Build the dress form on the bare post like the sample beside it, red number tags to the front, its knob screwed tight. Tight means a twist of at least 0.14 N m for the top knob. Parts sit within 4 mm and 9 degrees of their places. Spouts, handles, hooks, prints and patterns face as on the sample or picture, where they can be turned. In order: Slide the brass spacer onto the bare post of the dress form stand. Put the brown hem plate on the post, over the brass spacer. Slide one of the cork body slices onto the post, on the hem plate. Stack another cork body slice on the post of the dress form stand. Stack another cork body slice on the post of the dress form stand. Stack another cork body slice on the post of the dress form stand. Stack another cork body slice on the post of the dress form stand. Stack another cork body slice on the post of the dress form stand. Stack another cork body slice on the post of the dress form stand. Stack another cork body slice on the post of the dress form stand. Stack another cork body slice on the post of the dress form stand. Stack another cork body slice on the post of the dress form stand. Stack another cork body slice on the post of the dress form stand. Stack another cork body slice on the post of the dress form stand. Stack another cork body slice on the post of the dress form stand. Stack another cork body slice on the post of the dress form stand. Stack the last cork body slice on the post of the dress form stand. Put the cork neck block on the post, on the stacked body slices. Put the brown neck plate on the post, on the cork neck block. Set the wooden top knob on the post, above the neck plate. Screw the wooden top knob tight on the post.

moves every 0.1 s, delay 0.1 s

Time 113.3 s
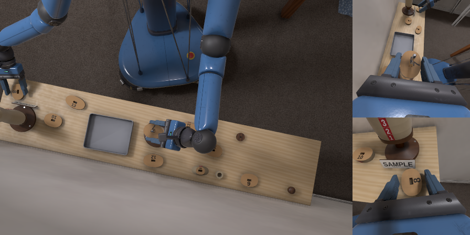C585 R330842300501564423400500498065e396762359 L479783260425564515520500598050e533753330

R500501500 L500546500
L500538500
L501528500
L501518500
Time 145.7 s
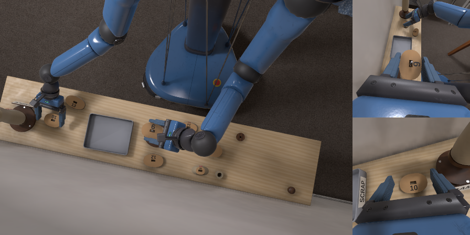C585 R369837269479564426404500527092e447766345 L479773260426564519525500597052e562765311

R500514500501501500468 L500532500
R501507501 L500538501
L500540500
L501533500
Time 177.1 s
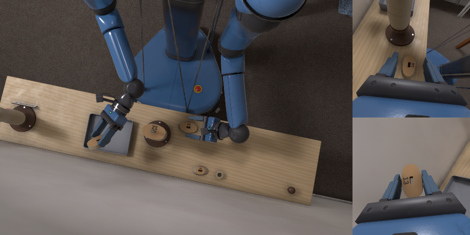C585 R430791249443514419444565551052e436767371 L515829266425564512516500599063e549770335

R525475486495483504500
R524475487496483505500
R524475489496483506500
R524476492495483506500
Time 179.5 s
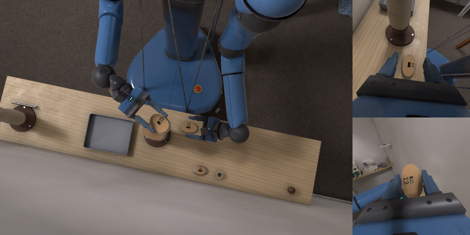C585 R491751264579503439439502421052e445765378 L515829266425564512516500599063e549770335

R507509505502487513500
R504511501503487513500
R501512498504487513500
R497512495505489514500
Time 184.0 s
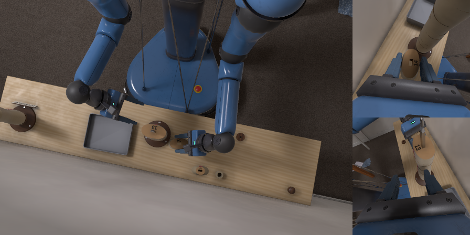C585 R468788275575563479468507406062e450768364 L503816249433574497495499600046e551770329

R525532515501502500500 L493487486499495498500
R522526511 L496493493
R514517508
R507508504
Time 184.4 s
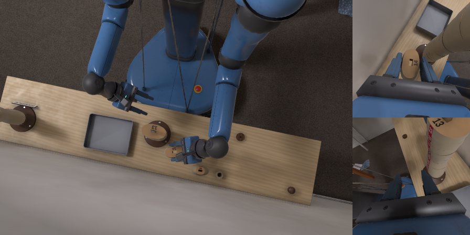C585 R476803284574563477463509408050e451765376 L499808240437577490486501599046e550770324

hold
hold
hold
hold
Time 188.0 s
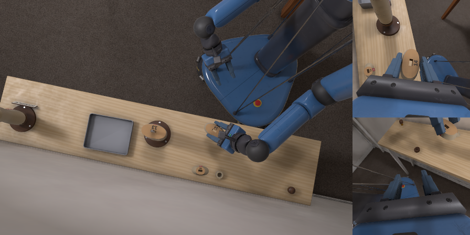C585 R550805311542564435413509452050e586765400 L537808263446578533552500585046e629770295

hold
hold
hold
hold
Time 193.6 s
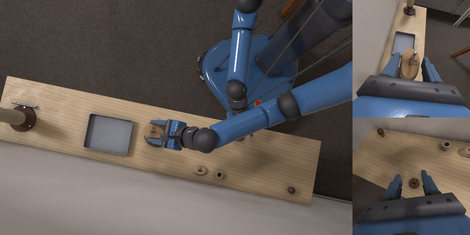C585 R572829257525564428406500467050e563770376 L480781259425564514518500598055e596761282

hold
L507495499
L515490497
L523490493
L530495489
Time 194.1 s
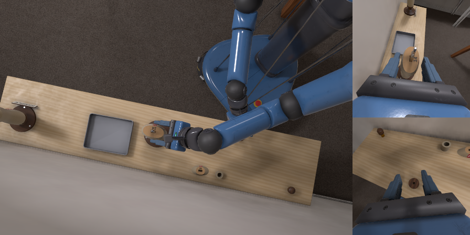C585 R572829257525564428406500467050e563770376 L483779259425564514518500598055e598762282

L533509484500501499500
L531525480
L529534476500500499500
L528537474500499499500
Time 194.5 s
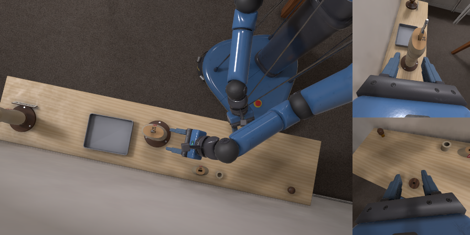C585 R572829257525564428406500467050e563770376 L499785251425565514519500598055e607765283

L527538474500498500500
L527539474499498500500
L526539474499498500500
L525538474500497500500
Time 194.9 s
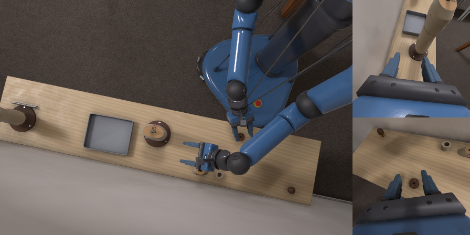C585 R572829257525564428406500467050e563770376 L511802240425565512517500599055e615767283

L525539473500497500500
L524539473500497500500
L522537474500497501500
L521534476
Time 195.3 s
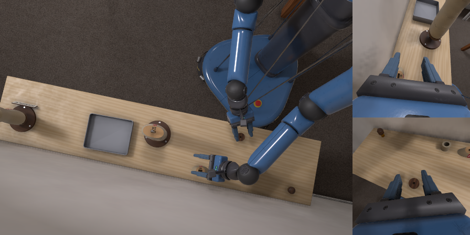C585 R572829257525564428406500467050e563770376 L522819228424564510513500599055e618768282

L517526481500498500500
L511517487
L505509494
hold
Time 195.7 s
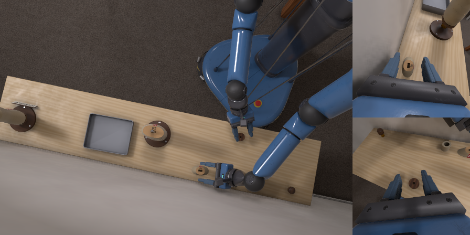C585 R572829256525564428406500467050e563770376 L528829221423564508510500599055e618767278

hold
L500499501
L500501501
L498508501
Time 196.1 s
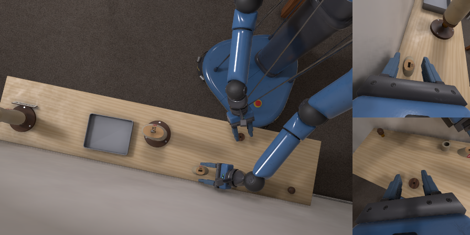C585 R572829257525564428406500467050e563770376 L528830221424564508510500599055e618767277

L496516500500499500500
L496522500
L497524501500499500500
L499520501
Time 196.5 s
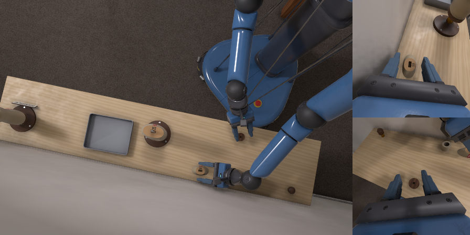C585 R572829257525564428406500467050e563770376 L527836221424564507509500600055e616766275

L500514500
hold
L500501500
hold
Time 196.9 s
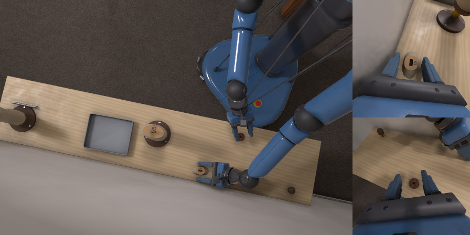C585 R572829257525564428406500467050e563770376 L526842221423564507509500600055e613764272

L501500501500500499460
hold
L500500500
hold
hold
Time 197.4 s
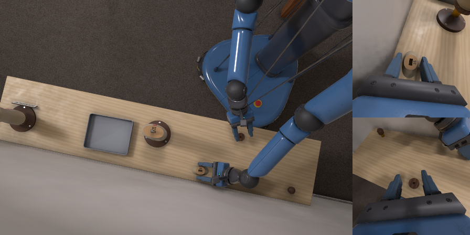C585 R572829257525564428406500467050e563770376 L527842221424565507509500600040e613764272

hold
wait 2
L500492500
L499483501
L496472505
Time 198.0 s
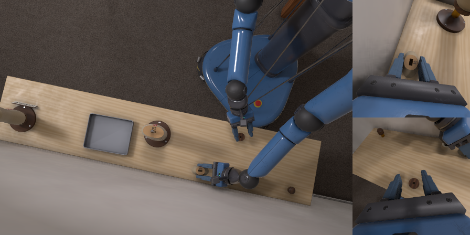C585 R572829257525564428406500467050e563770376 L526841221424565507509500600038e614765273

L492463509500501501500
L488457514500502501500
L485455517500503500500
L483454519500504500500
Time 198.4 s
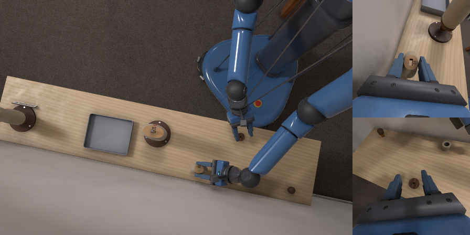C585 R572829257525564428406500467050e563770376 L523826224424564508510500600039e617767279

L482454519500504500500
L482454519500503500500
L483454518501503500500
L482455518501503500500
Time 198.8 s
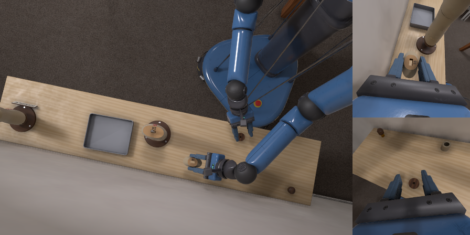C585 R572829257525564428406500467050e563770376 L515806233425565511515500599038e617767282

L480455519500503500500
L478455519
L478456518500501500500
L478456518500502500500
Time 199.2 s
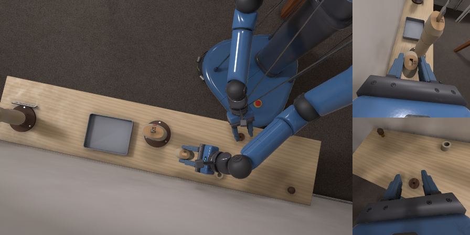C585 R572829257525564428406500467050e563770376 L507786241425565514518500598038e612766281

L477457519
L476460519
L474466520
L470479521500500501500
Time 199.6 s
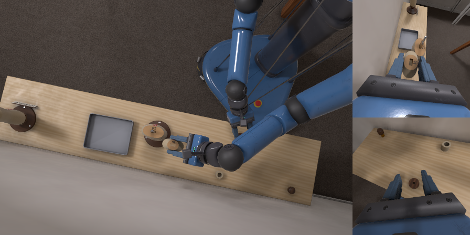C585 R572829257525564428406500467050e563770376 L498769248426565515520500598038e602763278

L467492522
L472499518500499501500
L481500513
L491500507
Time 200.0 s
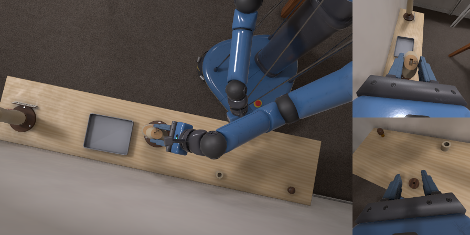C585 R572829257525564428406500467050e563770376 L484762257425565515520500598038e592759279

hold
hold
hold
hold
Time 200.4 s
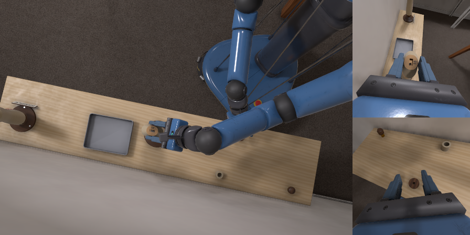C585 R572829257525564428406500467050e563770376 L481762259425564514519500598038e591758279

hold
hold
hold
R501507499 L499504501
R501515497 L498509501
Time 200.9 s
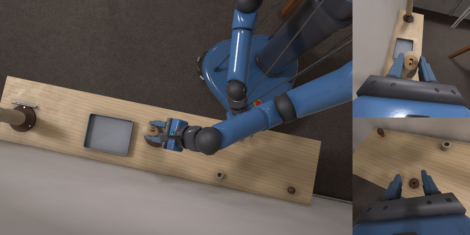C585 R572829257525564428406500467050e563770376 L481762259425564514519500598038e591758279

R501521496 L499512501
R501525496 L500513501
R501522498 L500516500
R500515500500500500468 L500518500
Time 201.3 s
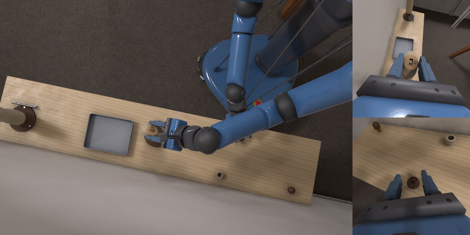C585 R572837255525564428406500467050e563770371 L480766259425564514519500598038e592759280

R500507500 L501519500
R500502500 L500519500
L500514500
L500509500500500500512
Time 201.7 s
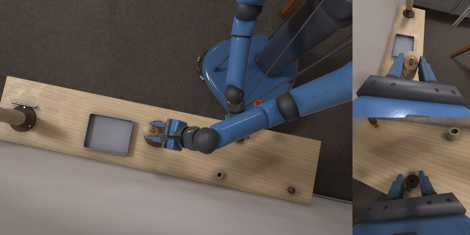C585 R572842255525564428406500467039e563769369 L480774259425564514519500598038e595760281

L500505500
hold
hold
hold
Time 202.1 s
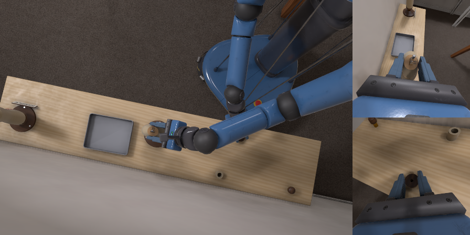C585 R572842255525564428406500467032e563769369 L480778259425564514519500598038e595761281

hold
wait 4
L500499501
hold
L500499500
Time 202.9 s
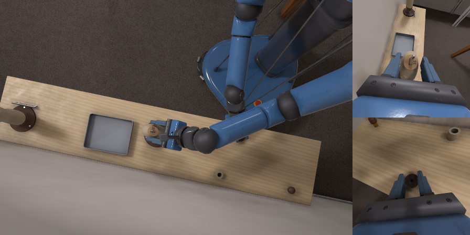C585 R572842255525564428406500467032e563769369 L480778260425564514519500598050e595761281

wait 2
R500493500 L507494499
R499485500 L516489497
R495478503500497500500 L524490493500499500500
R490474506500493500500 L530495488500497500495
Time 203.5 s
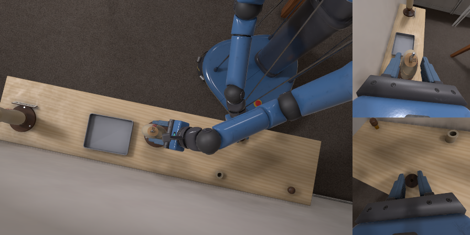C585 R572839255525564428406500467032e563769370 L483776259425564514519500598050e597762281

R483476509500490500500 L534510482500495500500
R478478511500487500500 L534525478500493500500
R475479512500485500500 L533533476500491500500
R473478512500484500500 L533534475500490500500
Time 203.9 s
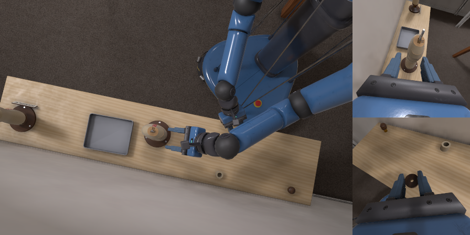C585 R565829259535564432411500454032e562770373 L498779252424564509512500599047e609766284

R475480512500485500500 L534535475500491500500
R478482512500486500500 L535535475500491500500
R483486509500490500500 L535534475500491500500
R488491505500493500500 L535534475500491500500
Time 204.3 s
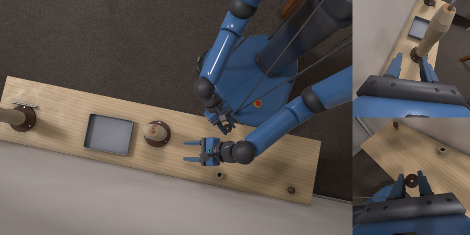C585 R554820264550564442424500435032e559769370 L513795241423564498498500600045e621769289

R494496503 L535535475500491500500
L535535475500490500500
L535535475500490499500
L535534475499491499500
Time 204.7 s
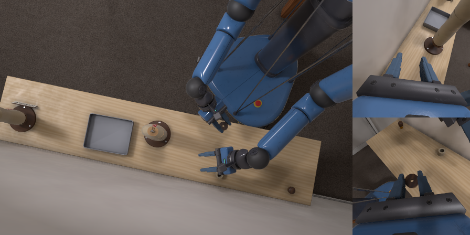C585 R551818266553564445428500430032e557769368 L527808231424564489486500599045e629770294

L533532476500491500500
L531530478500492500500
L524524483500494500500
L516516489500495500500
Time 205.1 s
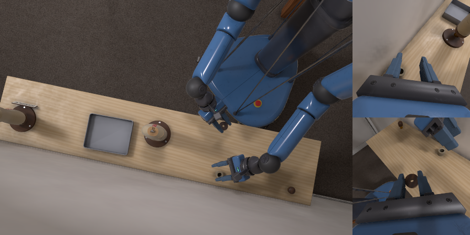C585 R551818266553564445428500430032e557769368 L543824220426564478471500596045e632770296

L508507494
hold
hold
hold
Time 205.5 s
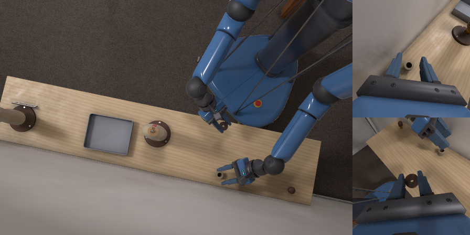C585 R551818266553564445428500430032e557769368 L548829217427564475467499594045e632770296

L498509500
L496518499
L496522499
L497522499
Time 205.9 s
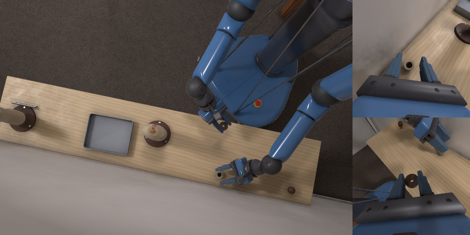C585 R551818266553564445428500430032e557769368 L547833216427564475467499594045e631770295

L499519500499500499500
L500514500
L501507500500500500500
L501502500
